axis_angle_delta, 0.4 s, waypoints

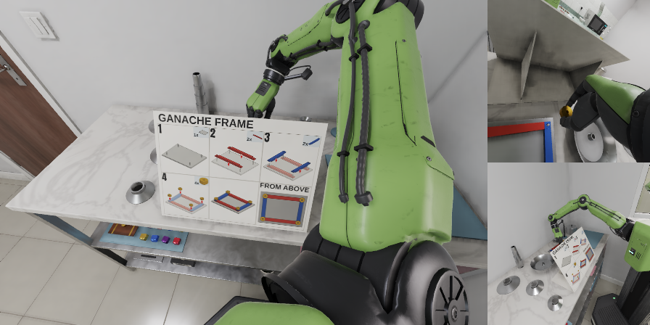R 477 -403 144, 0 1 -100, -13 99 1, 12, tips 16 29 124, 16 66 125, 6 45 62, -10 43 56. Base. Head -38 48. Camera 112 -49 531, 53 -41 -74, -62 -79 0

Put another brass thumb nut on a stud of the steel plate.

position: 0.0 -0.1 -5.0; rotation: 0.99 -0.01 -0.17 0.2; gripper: 0.0; thumb: 0.2 1.2 -0.3; index: 0.1 -1.2 -0.3; middle: 0.0 0.0 0.0; ring: 0.0 0.0 0.0
base: 0.0 0.0 0.0
